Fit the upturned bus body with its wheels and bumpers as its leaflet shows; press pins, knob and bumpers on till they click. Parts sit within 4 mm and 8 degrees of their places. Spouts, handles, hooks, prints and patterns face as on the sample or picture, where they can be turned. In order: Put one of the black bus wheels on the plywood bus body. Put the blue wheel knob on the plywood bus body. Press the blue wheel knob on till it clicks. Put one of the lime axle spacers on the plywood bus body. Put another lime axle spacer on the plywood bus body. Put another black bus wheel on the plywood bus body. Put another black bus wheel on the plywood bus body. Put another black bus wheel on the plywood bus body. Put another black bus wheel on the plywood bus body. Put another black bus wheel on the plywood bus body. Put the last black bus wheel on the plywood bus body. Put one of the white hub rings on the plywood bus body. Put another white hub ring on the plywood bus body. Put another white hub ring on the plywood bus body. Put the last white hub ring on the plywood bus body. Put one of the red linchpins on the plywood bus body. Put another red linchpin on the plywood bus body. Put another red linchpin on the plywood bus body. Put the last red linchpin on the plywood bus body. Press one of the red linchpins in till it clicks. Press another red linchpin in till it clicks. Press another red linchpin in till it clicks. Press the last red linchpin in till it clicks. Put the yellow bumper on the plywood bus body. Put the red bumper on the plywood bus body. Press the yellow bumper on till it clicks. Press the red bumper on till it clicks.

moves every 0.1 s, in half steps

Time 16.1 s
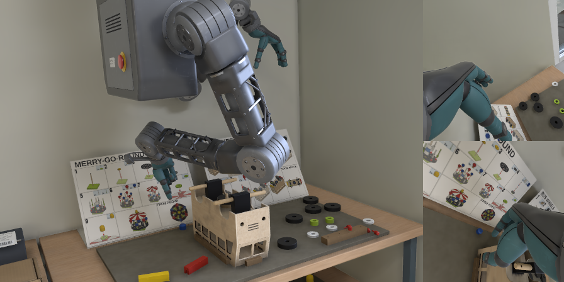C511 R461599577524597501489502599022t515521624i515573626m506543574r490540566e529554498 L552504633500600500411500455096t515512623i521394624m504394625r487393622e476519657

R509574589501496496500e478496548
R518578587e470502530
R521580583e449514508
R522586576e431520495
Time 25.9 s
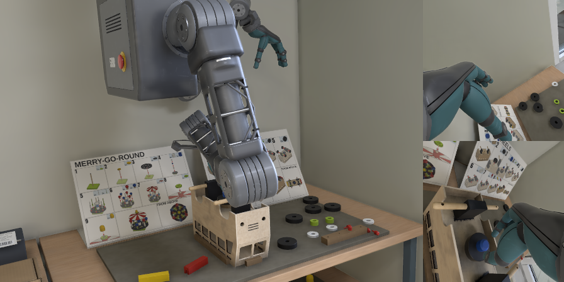C511 R506590565524596489538501593020t515522624i515571625m506543574r490540566e517556462 L552504633500600500411500455096t515512623i521394624m504394625r487393622e476519657

Rt523512499i500516500m500501512r500499504
Rt545532488i500544492m498521541r499504527
Rt550551472i508560479m496570549r496539552
Rt529562458i509550477m498603520r493592536
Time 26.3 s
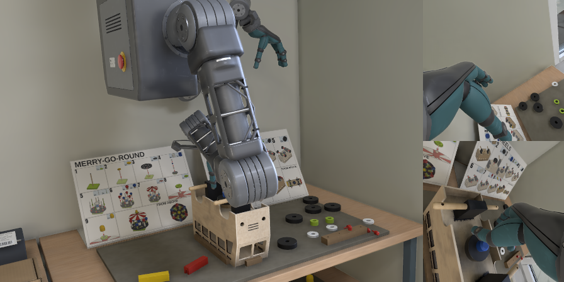C511 R506590565524596489538501593028t566558609i518622615m503582625r488555608e517556462 L552504633500600500411500455096t515512623i521394624m504394625r487393622e476519657

Rt500555458i509531479m500587492r493599505
Rt486535473i506512489m502544480r497570480
Rt489514490i503504497m501510491r499520488
Rt496498503i496484514m500486509r500501499
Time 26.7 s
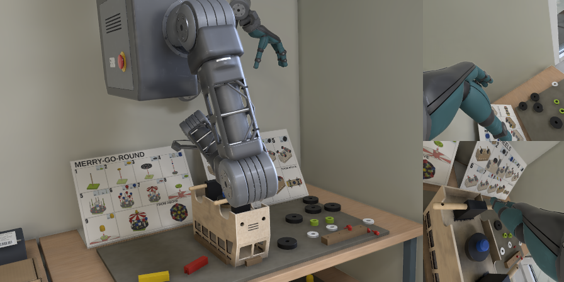C511 R506590565524596489538501593027t559602575i526641600m504647608r483641602e517556462 L552504633500600500411500455096t515512623i521394624m504394625r487393622e476519657

Rt496482511i491452528m499441517r502462519
Rt486468513i491421526m501406491r505417506
Rt474457506i496427510m502415458r507408472
Rt469458495i499456499m502453451r506436448
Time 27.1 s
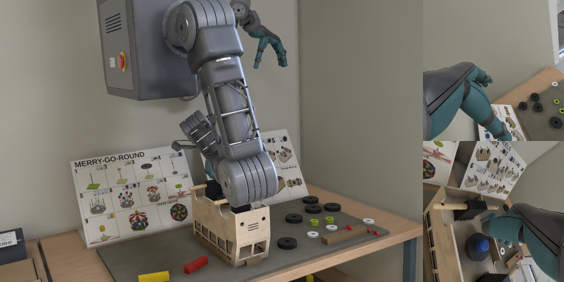C511 R506590565524596489538501593000t540567588i516561628m505548593r488549598e517556462 L552504633500600500411500455096t515512623i521394624m504394625r487393622e476519657

Rt478473494r503477460
Rt488485497i500496499
Rt496496498i500497499m500499497r500500494
R500494500504502501500t497496498i501496499m500500498
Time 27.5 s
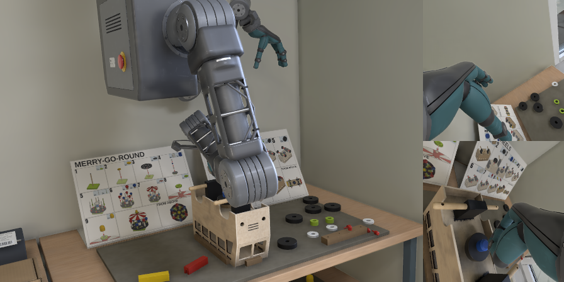C511 R506590565524596489538501592000t523546582i517551625m506543575r490540568e517556462 L552504633500600500411500455096t515512623i521394624m504394625r487393622e476519657

R502482499515506506500i501496499
R501474494525508508500
R502476492529508509500
R500486492531508510500
